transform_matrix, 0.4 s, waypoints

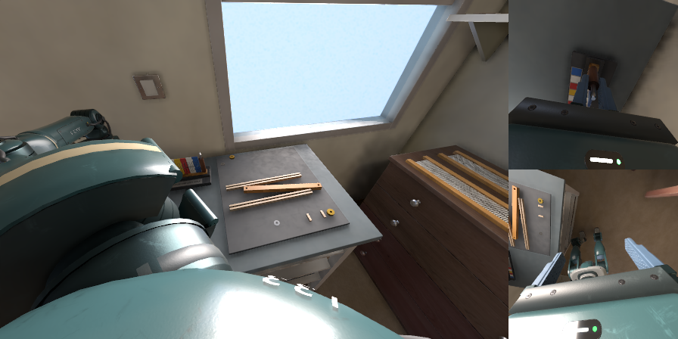R 390 -146 472, 0 0 -100, 0 -100 0, 110. L 43 780 106, -1 0 -100, 51 86 0, 18. Base. Head 47 42. Camera 86 61 553, 51 54 -67, 73 -68 0
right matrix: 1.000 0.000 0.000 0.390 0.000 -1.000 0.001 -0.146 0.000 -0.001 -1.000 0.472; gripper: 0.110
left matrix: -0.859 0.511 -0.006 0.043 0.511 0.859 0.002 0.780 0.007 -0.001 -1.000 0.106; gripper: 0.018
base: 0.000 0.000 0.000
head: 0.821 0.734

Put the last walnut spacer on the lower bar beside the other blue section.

right matrix: 1.000 0.000 0.000 0.390 0.000 -1.000 0.000 -0.145 0.000 0.000 -1.000 0.473
left matrix: -0.859 0.511 -0.006 0.043 0.511 0.860 0.001 0.780 0.005 -0.002 -1.000 0.105; gripper: 0.032
